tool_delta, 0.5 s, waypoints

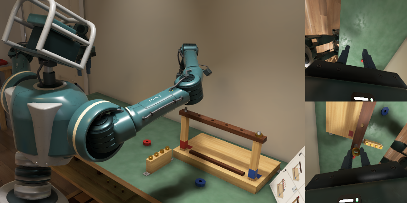R 151 487 1273, 0 100 0, -21 0 -98, 23. L -316 430 1466, -1 100 0, 69 1 73, 39. Base. Camera 764, 1 36 93, 100 -2 0

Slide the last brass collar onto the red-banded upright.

R502500517500501500477 L500500500 B500500500
